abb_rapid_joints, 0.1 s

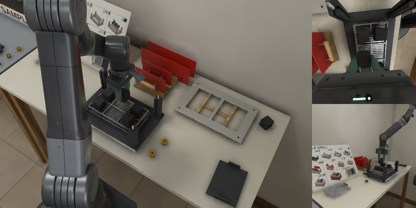R joints -29 34 100 0 46 -61, 460 149 127, -1 0 -100, -100 -1 1, 37. Torso joints 533. Base. Camera -95 -343 984, 53 33 -78, 55 -84 2
MoveAbsJ [-29.1,33.9,100.3,0.2,46.1,-61.5], vmax, fine, tool0;
g_MoveTo 37.1;
Set_torso [532.6];
Set_base [0.0,0.0,0.0];

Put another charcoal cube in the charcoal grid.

MoveAbsJ [-30.1,36.1,100.9,0.5,43.1,-60.7], vmax, fine, tool0;
g_MoveTo 27.3;
Set_base [0.0,0.1,0.0];
